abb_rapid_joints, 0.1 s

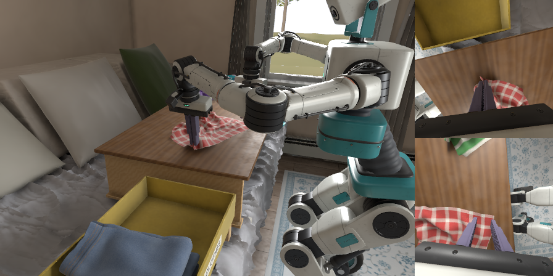R joints 101 32 -99 108 -82 84 1, 415 -108 792, 0 0 -100, -96 27 0, 40. L joints 82 47 -74 85 96 -90 123, 525 230 797, 0 -26 -97, 100 -6 2, 2. Torso joints 203. Base. Camera 193 1060 1184, 30 -87 -39, -94 -33 2
T_ROB_R: MoveAbsJ [101.4,32.3,-99.3,108.4,-81.9,84.2,0.8], vmax, fine, tool0;
T_ROB_R: g_MoveTo 40.0;
T_ROB_L: MoveAbsJ [81.9,47.3,-74.3,84.7,95.6,-90.0,123.3], vmax, fine, tool0;
T_ROB_L: g_MoveTo 2.2;
Set_torso [203.1];
Set_base [0.0,0.0,0.0];

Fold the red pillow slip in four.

T_ROB_R: MoveAbsJ [100.5,32.3,-100.2,108.5,-83.1,83.1,0.8], vmax, fine, tool0;
T_ROB_L: MoveAbsJ [81.8,47.3,-74.3,84.7,95.6,-89.9,123.3], vmax, fine, tool0;
T_ROB_L: g_MoveTo 4.1;
Set_base [0.0,-0.1,0.0];
